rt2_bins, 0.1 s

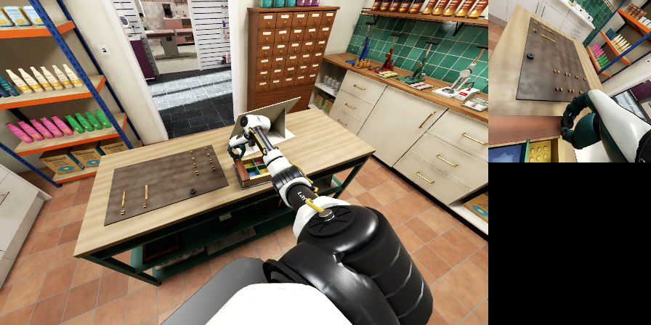R 553 -429 99, 0 0 -100, 78 63 0, 19, tips 14 30 124, 24 63 125, 6 64 125, -10 43 56, -22 41 51. Base. Head -40 46. Camera 55 -57 693, 53 -45 -72, -64 -77 0

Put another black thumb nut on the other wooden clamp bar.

0 128 128 126 128 128 128 246 128 128 128 128 128 128 128 128 128 128 128 128 128 128 128 128 128 128 128 128
